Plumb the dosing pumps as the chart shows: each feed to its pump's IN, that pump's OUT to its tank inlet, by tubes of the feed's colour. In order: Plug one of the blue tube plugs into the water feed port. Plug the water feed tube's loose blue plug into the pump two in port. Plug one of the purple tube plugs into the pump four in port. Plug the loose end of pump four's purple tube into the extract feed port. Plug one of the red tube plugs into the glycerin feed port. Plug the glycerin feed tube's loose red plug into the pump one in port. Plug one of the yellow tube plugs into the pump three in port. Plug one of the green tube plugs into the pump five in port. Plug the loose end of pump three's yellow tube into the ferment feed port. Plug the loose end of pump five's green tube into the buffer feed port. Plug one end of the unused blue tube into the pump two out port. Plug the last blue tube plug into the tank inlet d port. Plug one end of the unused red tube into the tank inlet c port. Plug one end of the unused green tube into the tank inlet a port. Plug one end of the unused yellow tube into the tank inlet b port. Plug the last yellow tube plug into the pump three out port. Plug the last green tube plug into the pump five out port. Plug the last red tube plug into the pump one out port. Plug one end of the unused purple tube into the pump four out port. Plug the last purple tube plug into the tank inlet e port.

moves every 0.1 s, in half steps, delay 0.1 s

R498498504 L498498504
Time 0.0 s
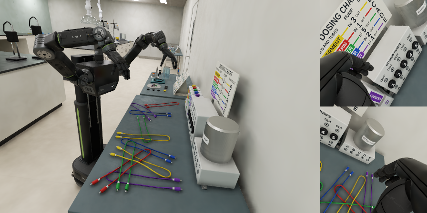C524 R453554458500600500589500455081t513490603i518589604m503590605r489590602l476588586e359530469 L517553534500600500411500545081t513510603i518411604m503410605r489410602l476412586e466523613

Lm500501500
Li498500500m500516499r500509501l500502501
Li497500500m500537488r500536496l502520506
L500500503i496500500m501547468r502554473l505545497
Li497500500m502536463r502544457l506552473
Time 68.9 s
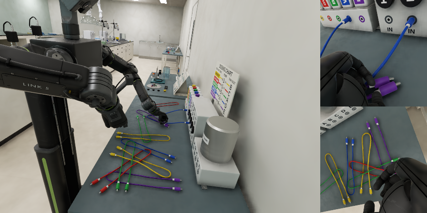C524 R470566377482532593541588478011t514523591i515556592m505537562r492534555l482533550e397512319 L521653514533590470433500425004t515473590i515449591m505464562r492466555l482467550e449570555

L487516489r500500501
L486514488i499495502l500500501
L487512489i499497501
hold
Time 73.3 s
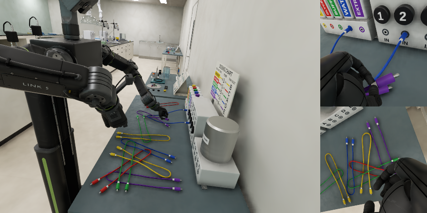C524 R470566377482532593542588478011t514523591i515556592m505537562r492534555l482533550e397512319 L520641508531590468433497426000t514462590i515448591m505462553r492464547l482465543e449566557

L543500381483500522500e572522429
L541514375488502518500t501494496i501506497e572530415
L535522374492502513500t501492495i501508496e566536406
L531522395491494509500t502491495i502509496
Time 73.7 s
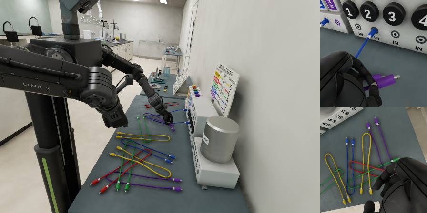C524 R470566377482532593541588478011t514523591i515556592m505537562r492534555l482533550e397512319 L527642488520590460434482427000t514462590i515448591m505462553r492464547l482465543e460569547

L527516434490478510500t502490494
L526512474489466508500t502489493i502511495
L527508503492458506500t501491493i501510495
L528508515495456503500t501492495i501509496
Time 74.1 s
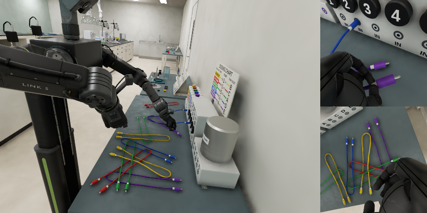C524 R470566377482532593542588478011t514523591i515556592m505537562r492534555l482533550e397512319 L532645477520588458445475420000t515461590i515448591m505462553r492464547l482465543e467574534

L530508518497454502500t501495497i501505498
L531510520498452501500
L534510520500452500500i501506498e518508453
L536510519500456500500e521504451
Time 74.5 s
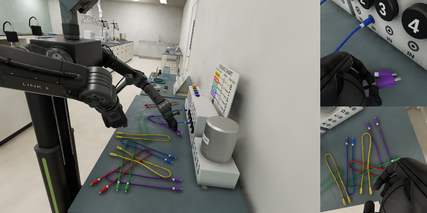C524 R470566377482532593542588478011t514523591i515556592m505537562r492534555l482533550e397512319 L538646480530588463469472409000t514462590i515447592m505462553r492464547l482465543e469577528

L535508514500462500500
L533508511500472500500
L529508509502482499500t501493496i501507497
L520506508502490499500t501494497i501506498
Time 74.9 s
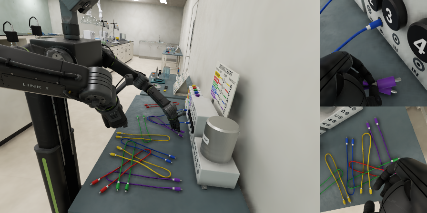C524 R470566377482532593541588478011t514523591i515556592m505537562r492534555l482533550e397512319 L545648482536588470489472405000t514462591i515448592m505462553r492464547l482465543e472578520

L511502505
L502500503500498500500
L500498503i501506497
Lt501494496
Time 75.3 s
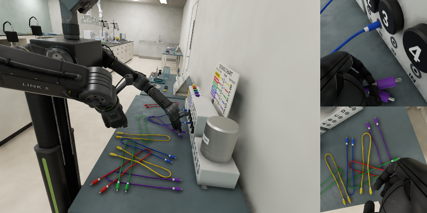C524 R470566377482532593542588478011t514523591i515556592m505537562r492534555l482533550e397512319 L547649483537588472492472404000t514462591i515448592m505462553r492464547l482465543e473578517

L498498501
hold
L500498500
L506494501
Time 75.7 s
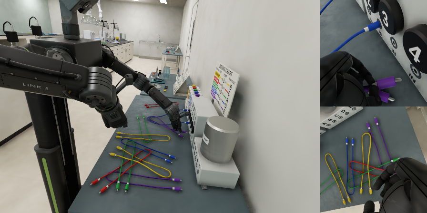C524 R470566377482532593542588478011t514523591i515556592m505537562r492534555l482533550e397512319 L547649483537588472492472404000t514462591i515448592m505462553r492464547l482465543e473578517

L510492500
L512488499
L514490500
L517492500
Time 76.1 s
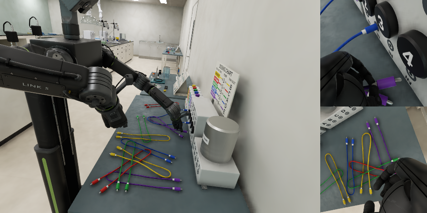C524 R470566377482532593541588478011t514523591i515556592m505537562r492534555l482533550e397512319 L549648483537588472492472404000t514462591i515448592m505462553r492464547l482465543e474577516

L517496500500500497500
L519498499501498494500
L516498498499498491500
L511496495499496491500
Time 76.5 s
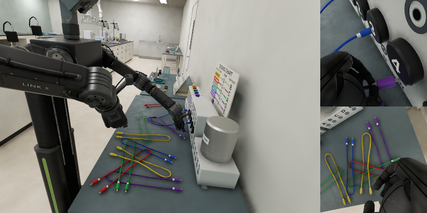C524 R470566377482532593541588478011t514523591i515556592m505537562r492534555l482533550e397512319 L552647482539588472492473404000t514462591i515448592m505462553r492464547l482465543e475577513

L505496489
L505494487499498496500t502493496i502508497
L507496485499500496500t502492495i502509496
Lt502491494i502510495
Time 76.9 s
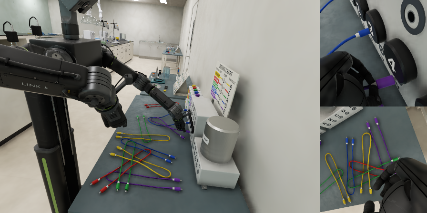C524 R469565377482532593542588478011t514523591i515556592m505537562r492534555l482533550e397512319 L553647481542586472493473404000t514461590i515447592m505462553r492464547l482465543e475577511

Lt502490494i502511495
Lt502489493i502512495
Li502512494
hold
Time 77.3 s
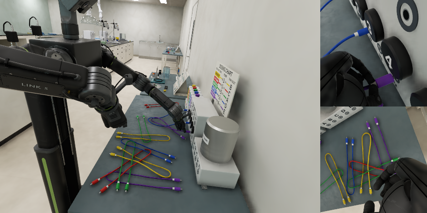C524 R469566377482532593542588478011t514523591i515556592m505537562r492534555l482533550e397512319 L553646480543586472493473404000t514461590i515447591m505462553r492464547l482465543e475577511

hold
L509500499
L512502499
L516502498
L522500499
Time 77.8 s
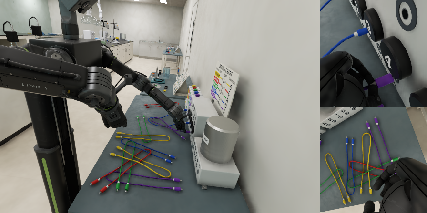C524 R469565377482532593542588478011t514523591i515556592m505537562r492534555l482533550e397513319 L553647480543586472493473404000t514461590i515447591m505462553r492464547l482465543e475577510

L524500500
L524498500
L519500499
Li502512495
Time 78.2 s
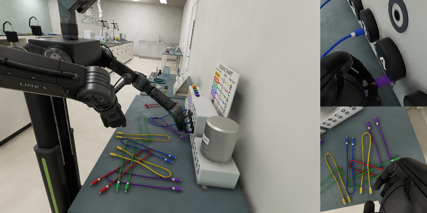C524 R469565377482532593542588478011t514523591i515556592m505537562r492534555l482533550e397513319 L555647480543586472493473404000t514461589i515447591m505462553r492464547l482465543e476577508

L517500500
hold
hold
hold
L510500500
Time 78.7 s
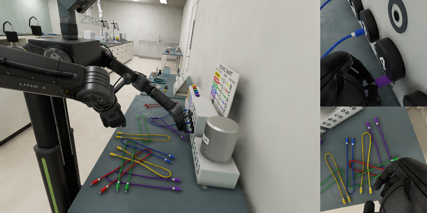C524 R468565377482532593542588478011t514523591i515556592m505537562r492534555l482533550e397513319 L555647480544586472493473404000t514461590i515447591m505462553r492464547l482465543e476577507

L503500500
L498500501
L497500500
Lt502495496i502509497m500500502r500501501l500500501
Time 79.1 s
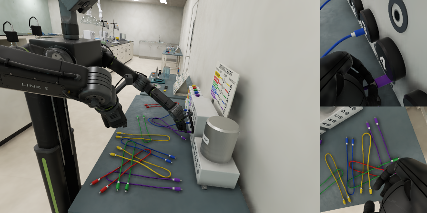C524 R470566377482532593542588478011t514523591i515556592m505537562r492534555l482533550e397513319 L555647480544586472493473404000t514461590i515447591m505462553r492464547l482465543e476577509

L498498501t501507500i501502499m500500505r500501502l501502503
L498498501t501515501i500497500m500502507r500502507l501502506
Lt500516501i499496501m500501507r500502507
Li499496501m500500505r500501505
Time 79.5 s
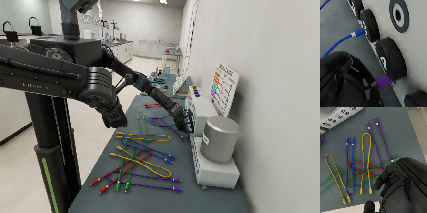C524 R470566377482532593541588478011t514523591i515556592m505537562r492534555l482533550e397512319 L555647480543586472492472404002t515470590i515446591m505464558r492466552l482467547e476577509

Lt500504500
Li499498501r500500501l500500501
Li499500500
L495500503i500501500r500500501
L492498503
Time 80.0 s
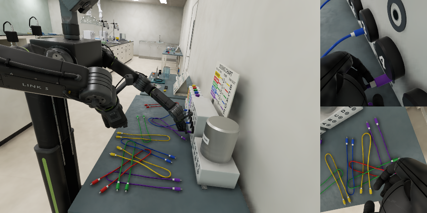C524 R470566377482532593541588478011t514523591i515556592m505537562r492534555l482533550e397512319 L555647479543586472492473404011t515477590i514443592m505463562r492466555l482467550e476577509

L476488505e497494527
L457476511500502500500
L434462525503512500500
L419456538507524500500
